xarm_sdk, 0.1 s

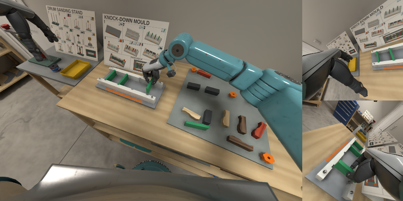R 533 34 920, 0 0 -100, 33 94 0, 1, tips 15 34 124, 16 56 125, 7 45 63. L 466 365 1121, 0 0 -100, -97 -25 0, 96, tips 15 12 123, 21 -106 124, 4 -106 125. Base. Camera 164 5 1290, 57 4 -82, 7 -100 0
right.set_servo_cartesian([533.4, 33.9, 920.0, 179.9, 0.1, 160.6])
right.set_gripper_position(9)
right.move_thumb(15.3, 34.3, 123.8)
right.move_index(16.0, 55.9, 125.3)
right.move_middle(6.9, 44.7, 62.7)
left.set_servo_cartesian([466.0, 364.9, 1121.4, -180.0, 0.0, -75.5])
left.set_gripper_position(850)
left.move_thumb(15.2, 12.0, 123.1)
left.move_index(21.2, -105.7, 124.2)
left.move_middle(4.1, -106.2, 125.3)
base.move(0.0, 0.0, 0.0)

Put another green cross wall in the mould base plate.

right.set_servo_cartesian([533.7, 33.7, 917.6, 179.8, 0.1, 160.5])
right.set_gripper_position(0)
right.move_thumb(16.3, 45.3, 120.3)
right.move_index(17.8, 43.4, 120.7)
right.move_middle(6.9, 44.7, 62.5)
base.move(0.0, 0.1, 0.0)
